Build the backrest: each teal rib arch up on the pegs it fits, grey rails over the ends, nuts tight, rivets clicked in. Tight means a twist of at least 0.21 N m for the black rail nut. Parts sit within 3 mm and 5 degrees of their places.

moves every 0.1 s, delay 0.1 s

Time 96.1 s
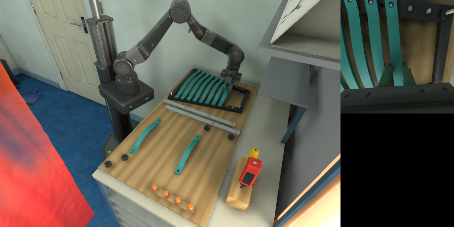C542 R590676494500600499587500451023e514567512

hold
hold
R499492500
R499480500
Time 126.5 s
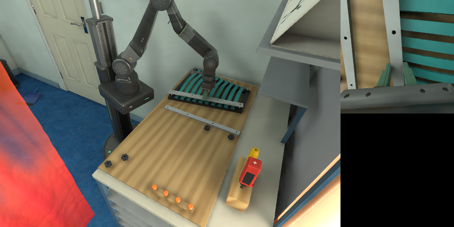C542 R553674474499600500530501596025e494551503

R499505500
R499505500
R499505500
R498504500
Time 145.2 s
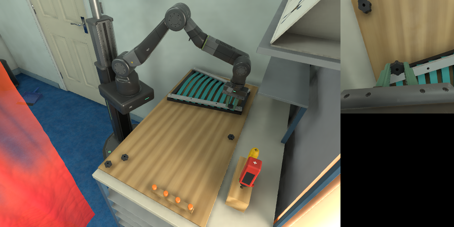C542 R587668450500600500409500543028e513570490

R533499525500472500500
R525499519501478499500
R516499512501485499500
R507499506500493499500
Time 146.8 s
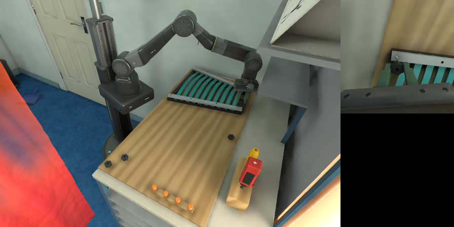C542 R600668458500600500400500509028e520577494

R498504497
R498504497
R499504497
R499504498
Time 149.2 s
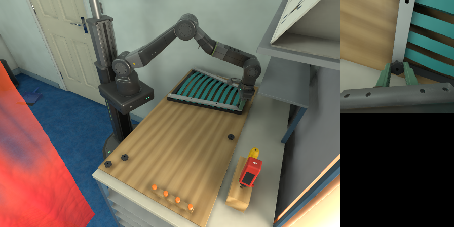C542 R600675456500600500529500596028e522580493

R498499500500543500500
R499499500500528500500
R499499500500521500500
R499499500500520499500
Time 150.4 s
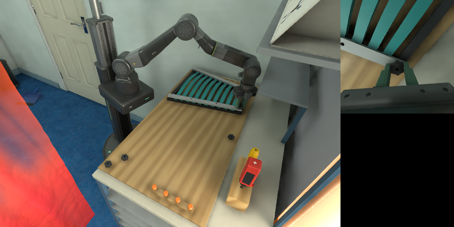C542 R599675456500600500599500512028e522580492

R499499501500536499500
R499499500500498500500
hold
hold
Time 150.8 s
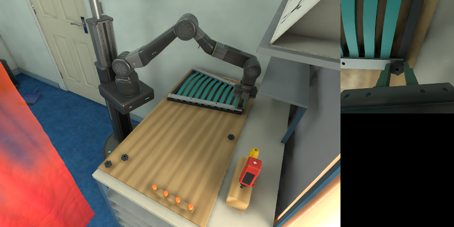C542 R599675456500600500600500500028e522580492

hold
hold
R499499500500478500515
R499499500500456500510
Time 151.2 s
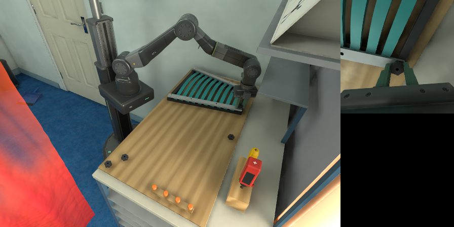C542 R599675456500600500599500513028e522580492

R499499500500447500500
R498499500500447500500
R498499500500447500500
R498499500500447500500
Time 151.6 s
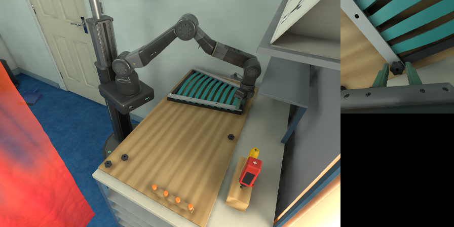C542 R599675456500600500561500579038e522580492

R499499500500447500500
R499499500500447500500
R499499500500448500500
R498499500500448500500
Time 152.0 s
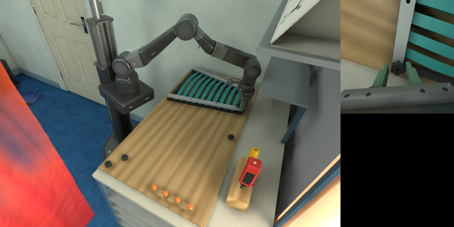C542 R599675456500600500487500599038e522580492

R498499500500447500500
R499498500500447500500
R499499500500447500500
R499499500500447500500
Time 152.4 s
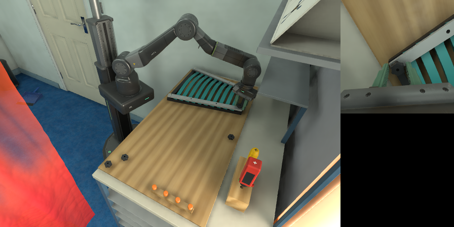C542 R599675456500600500421500561038e522580492

R498499500500447500500
R498499500500451500500
R499499500500469500500
hold
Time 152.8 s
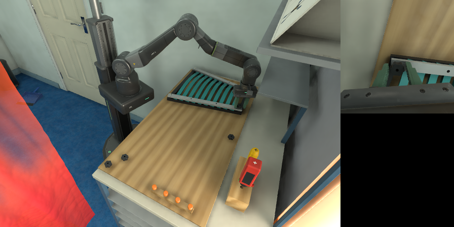C542 R599675456500600500400500500038e522580492

hold
R498499500500500500462
hold
hold
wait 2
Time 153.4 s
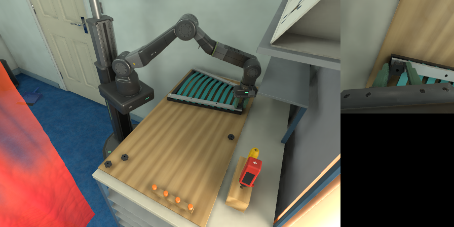C542 R599675456499600500400499498030e522580492

hold
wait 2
R499498500500523499500
R499498500500545499500
R499498500500554499500
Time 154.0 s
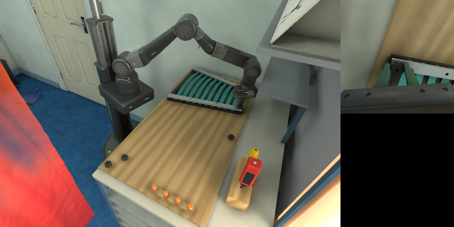C542 R599675456499600500402500521030e522580492

R499498500500554499500
R499498500500554499500
R499498500500552500500
R499498500500540500500
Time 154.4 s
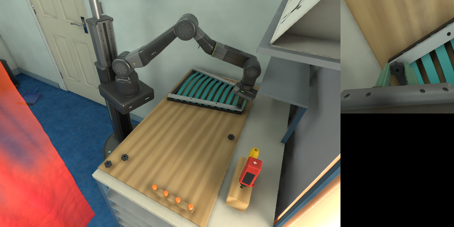C542 R599675456500600500447500585030e522580492

R500498500499526500500
R500498500499520500500
R500498500500518499500
R500498500500518499500
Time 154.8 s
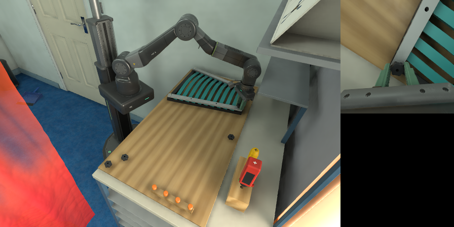C542 R599675456499600500484500599030e522581492

R500498499499518499500
R500498499500518499500
R500498499500518500500
R500498499499518500500
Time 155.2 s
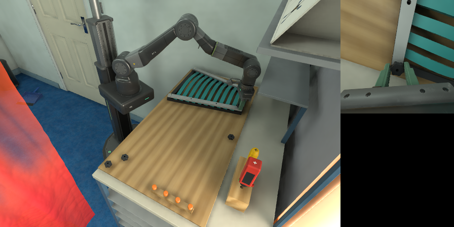C542 R599675456500600501511499599030e522581492

R500498499499517499500
R500498499499517499500
R499498499500520499500
R499498499500533500500
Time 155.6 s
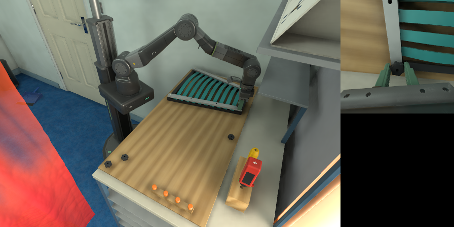C542 R599675456500600500537500593029e522580492

R499498499499544500500
R499498499499538500500
R499499500500492500500
hold
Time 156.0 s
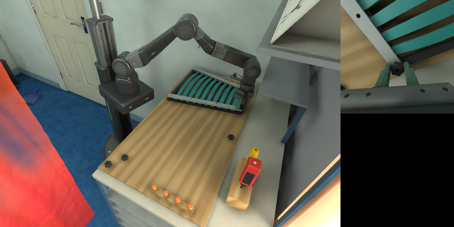C542 R599675456500600500576500565029e522580492

hold
hold
hold
R498499500500476500514
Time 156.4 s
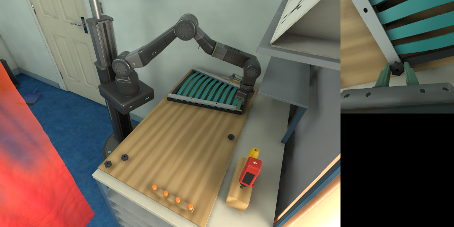C542 R599675456500600501563500578029e522580492

R498499500500453500509
R498499500500444500500
R499499500500443500500
R499499500500443499500
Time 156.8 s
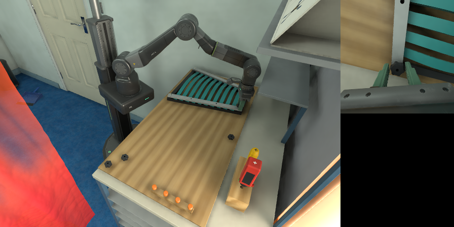C542 R599675456499600500493500600038e522580492

R499499500501444499500
R498499500500444500500
R498499500500444500500
R499499500500443500500
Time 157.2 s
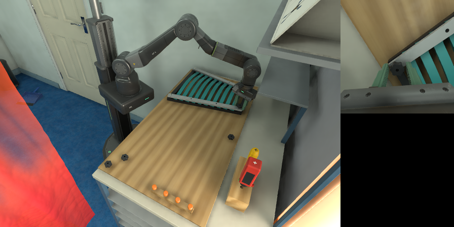C542 R599675456499600501421499561038e522580492

R499499500500447499462
R498499500500467499500
R498498500500488500500
hold
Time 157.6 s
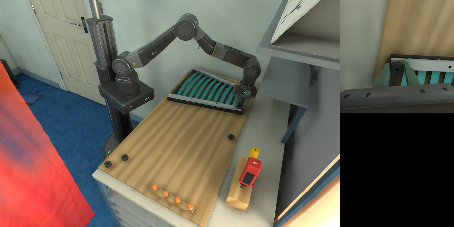C542 R599675456500600500401500515030e522580492

hold
hold
R498499500500525500500
R498499500500550500500
R498499500500559501500
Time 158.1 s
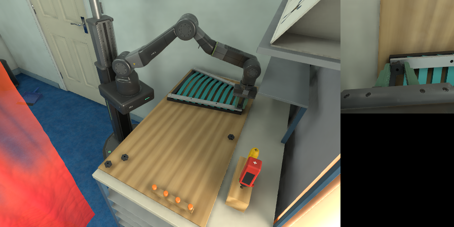C542 R599675456500600500413500548030e522580492

R498499500500559501500
R498499500500560501500
R498499500500560501500
R498499500500560501500
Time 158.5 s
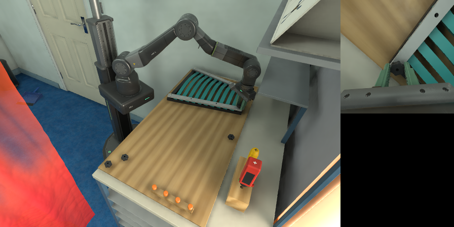C542 R599675456500600500482500598030e522580492

R498499500500559501500
R498499500500559501500
R498498500500560501500
R498498501500560500500
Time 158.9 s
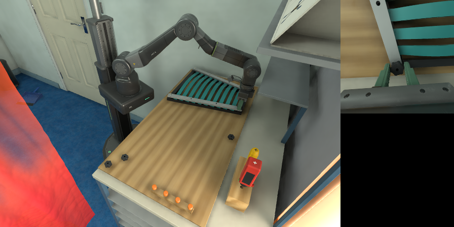C542 R599675456500600501565500576030e522580492

R498498501500557500500
R498498501500543501500
R498498500500529501500
R498498500500521501500
